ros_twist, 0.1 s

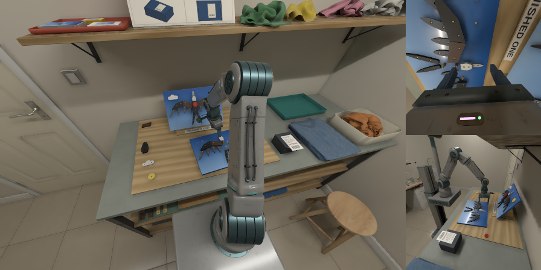R 565 -102 933, 3 -19 -98, 98 19 0, 78. Base. Head -14 47. Camera 1 130 1543, 66 -17 -73, -25 -97 0

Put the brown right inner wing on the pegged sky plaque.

twist: {linear: {x: 0.091, y: 0.248, z: 0.010}, angular: {x: -0.34, y: -0.06, z: 0.70}}
gripper: {position: 0.078}
cmd_vel: {linear: {x: 0.000, y: 0.000}, angular: {z: 0.00}}
head: {pan: 0.00, tilt: 0.00}
